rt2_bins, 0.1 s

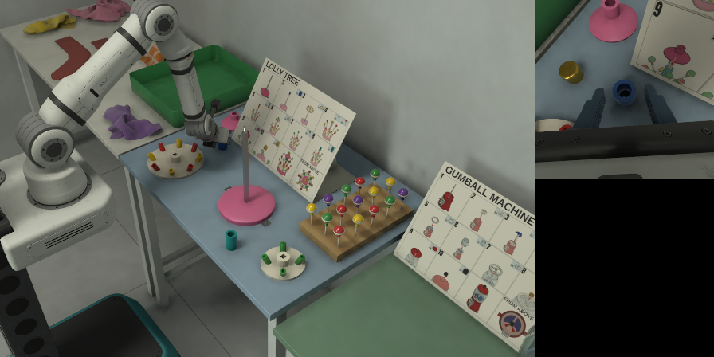R 621 76 44, 58 38 -72, 55 -83 0, 52. Base. Camera -246 -1272 1191, 48 61 -64, 78 -62 0

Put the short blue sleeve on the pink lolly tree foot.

0 130 129 124 128 128 128 205 128 128 128
